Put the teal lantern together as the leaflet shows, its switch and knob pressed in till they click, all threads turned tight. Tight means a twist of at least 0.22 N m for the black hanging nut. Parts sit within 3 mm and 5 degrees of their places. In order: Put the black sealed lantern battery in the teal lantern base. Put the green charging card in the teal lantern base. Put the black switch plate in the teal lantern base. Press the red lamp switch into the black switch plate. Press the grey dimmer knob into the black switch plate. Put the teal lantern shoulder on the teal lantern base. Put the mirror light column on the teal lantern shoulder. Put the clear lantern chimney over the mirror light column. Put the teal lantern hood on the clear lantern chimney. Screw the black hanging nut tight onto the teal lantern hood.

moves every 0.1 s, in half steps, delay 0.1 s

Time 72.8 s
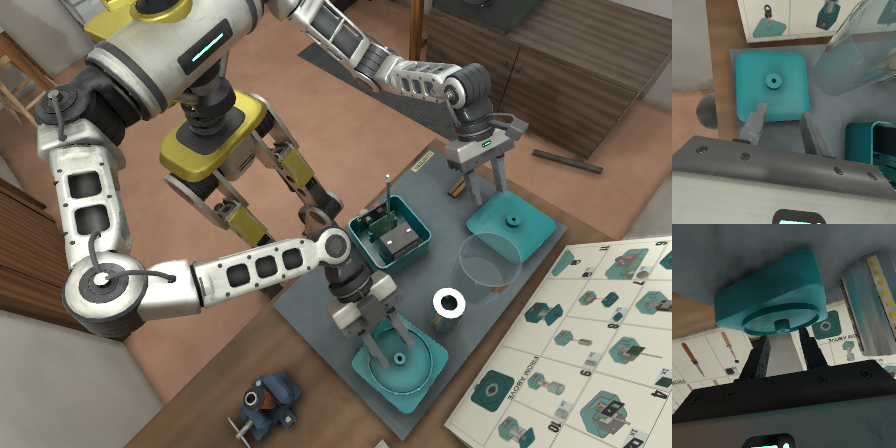C561 R509656268544562435583500556041e423593280 L559655342525582448410500456047e508638425

R505508496
hold
hold
hold
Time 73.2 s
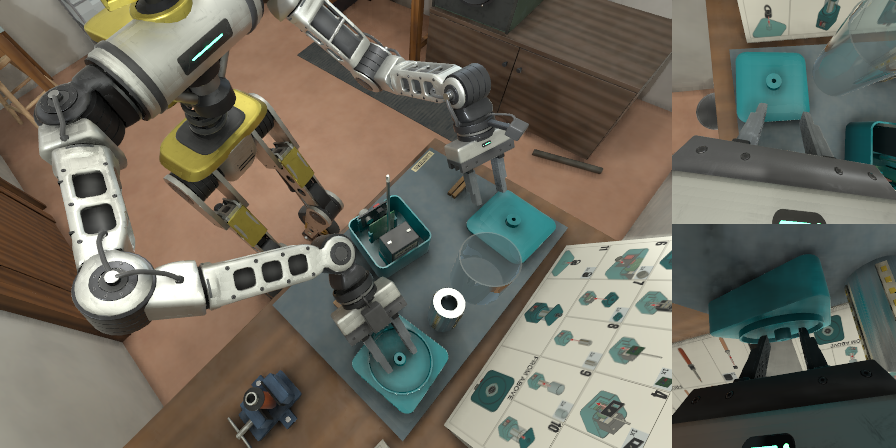C561 R509658267544562435583500556041e423594281 L559655342525582448410500456047e508638425

R500500500500500500460
hold
hold
hold
hold
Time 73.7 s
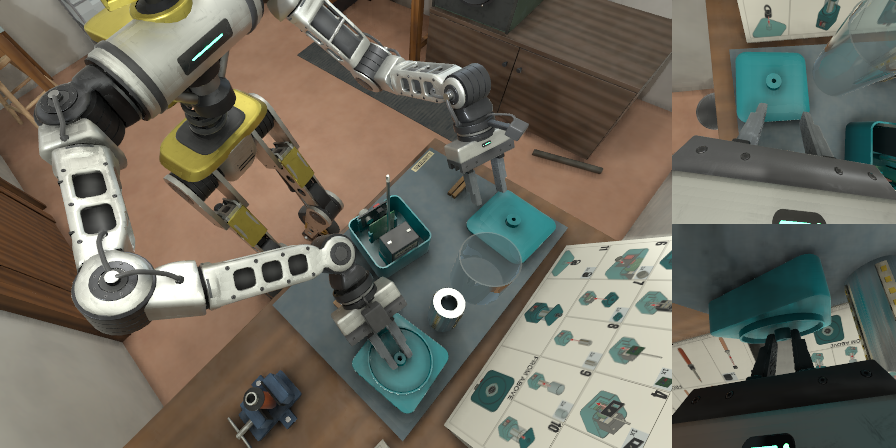C561 R509658267544562435583500556021e423594281 L559655342525582448410500456047e508638425

hold
R500496500
R498490499
R498478499
R496468500502498501500
R486456504504494502500
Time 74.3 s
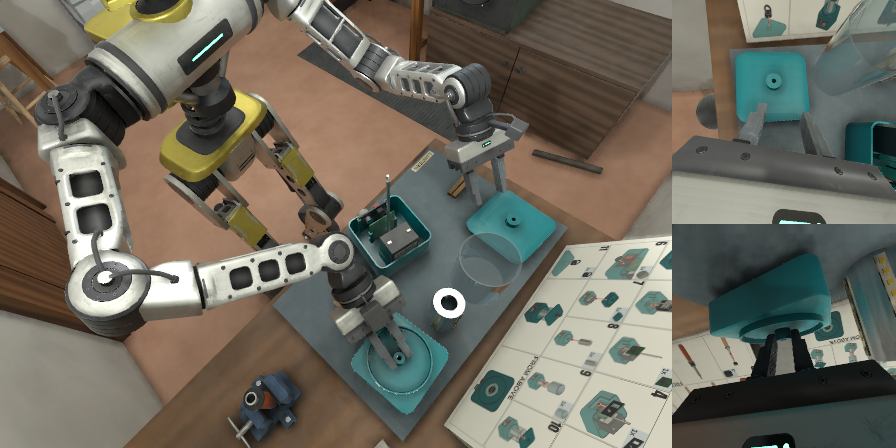C561 R509654267545562436582500557021e422592280 L559655342525582448410500456047e508638425

R477442508506490506500
R470428514510482507500
R466416521511476508500e439446483
R472408528511474508500e440442489
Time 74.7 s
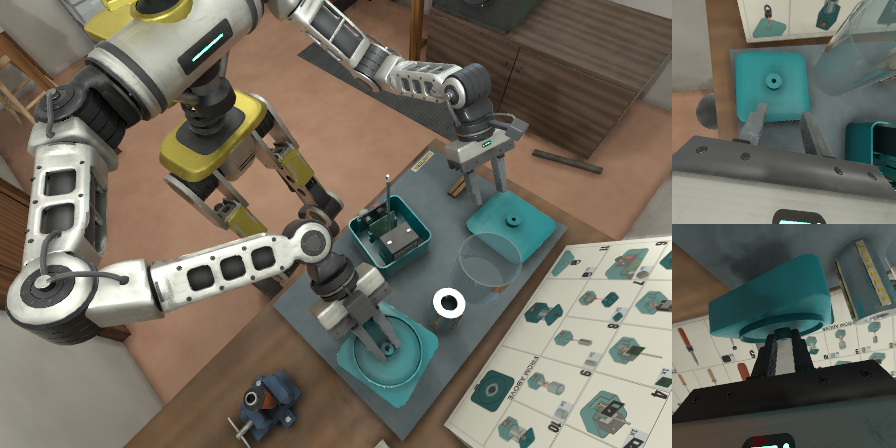C561 R502636271550569448573500569021e410582276 L559655342525582448410500456047e508638425

R482406538512472507500e453450495
R494406545512468507500e466458500
R505406550509466505500e476460503
R514410559508464502500e490464506
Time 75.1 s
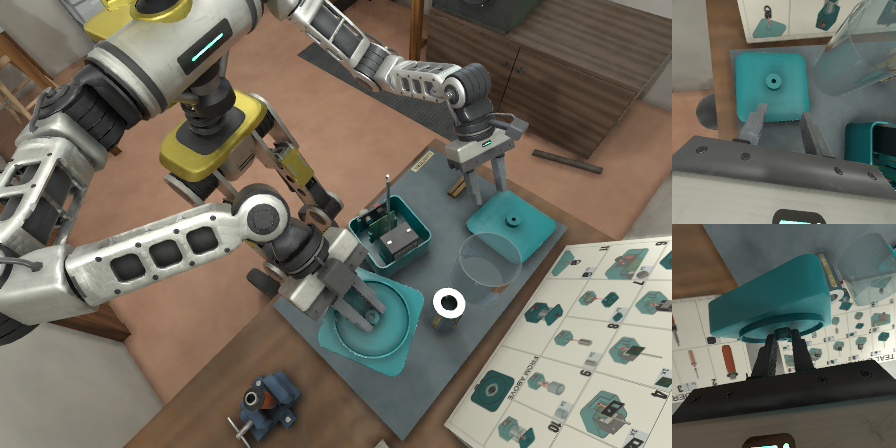C561 R501618280556575464557497582021e402572275 L559655342525582448410500456047e508638425

R520412565507464499500e499468506
R524418570505462498500e510474507
R528424576503458495500e516478508
R530434584500456491500e516480508
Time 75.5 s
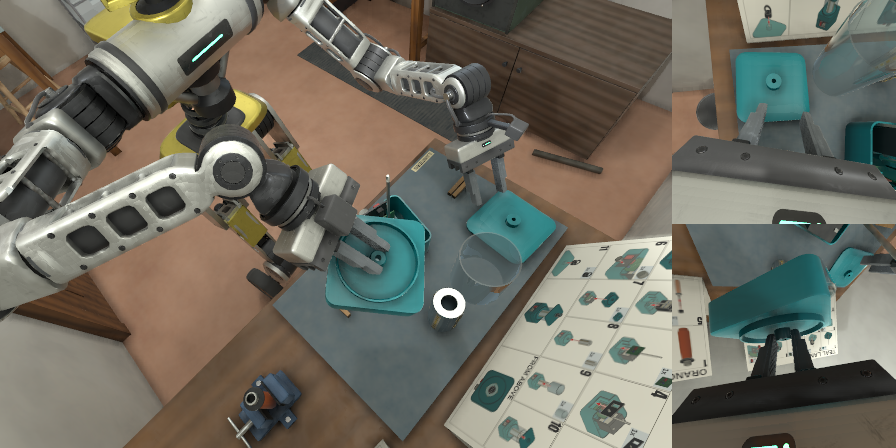C561 R506600295565575486529493595021e403566277 L559655342525582448410500456047e508638425

R526444591499454488500
R521462597496450486500
R513482600493450483500
R504504590493456483500
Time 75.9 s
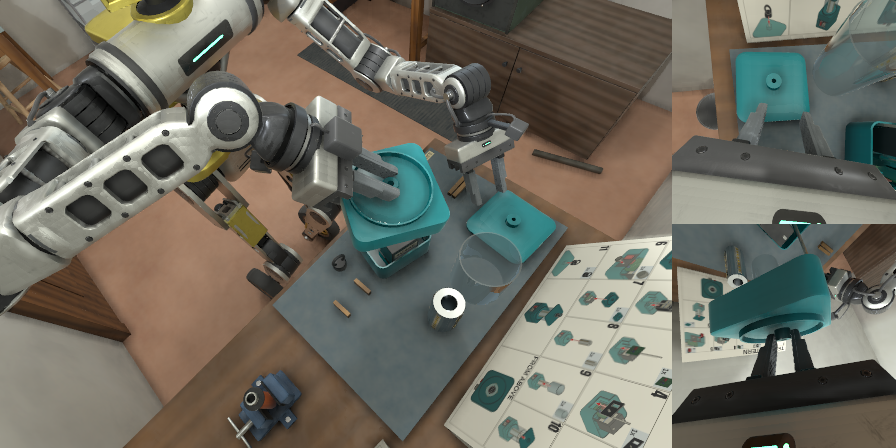C561 R510591319574566512488496599021e407565278 L559655342525582448410500456047e508639425

R497520573494464486500
R496534546497476489500
R497542523498488495500
R498544508499496497500e497512496
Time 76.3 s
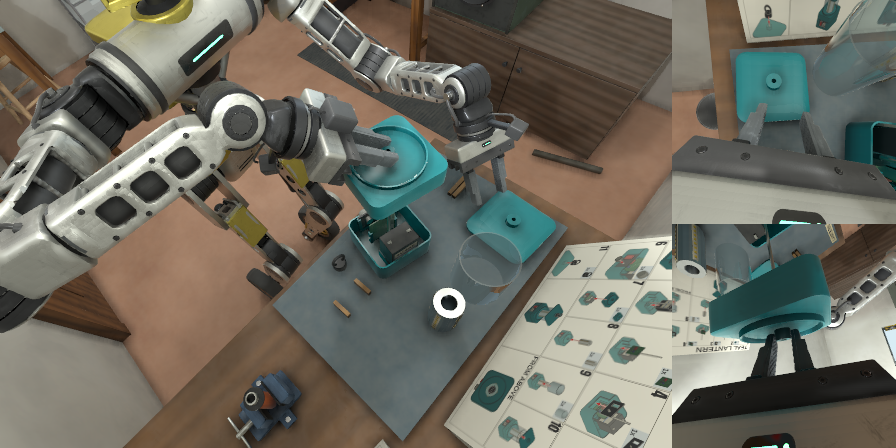C561 R510598328575562521473500596021e408570277 L559655342525582448410500456047e508639425

R499538502
R498526499
R498516499
R500508500
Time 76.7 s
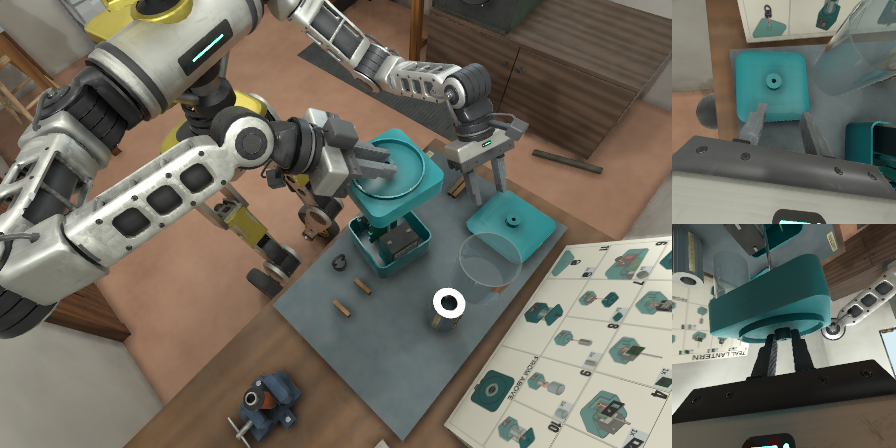C561 R509604328576562522473500596021e408572276 L559655342525582448410500456047e508638425

hold
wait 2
R500500500
R500504500
R500506500
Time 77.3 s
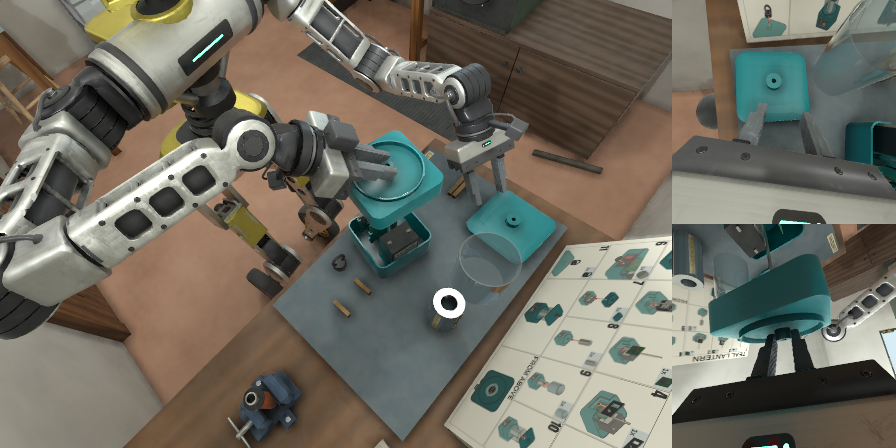C561 R510605328576562521473500596021e408572276 L559655342525582448410500456047e508638425

R500508500
R499508502
R499508502
R498508499
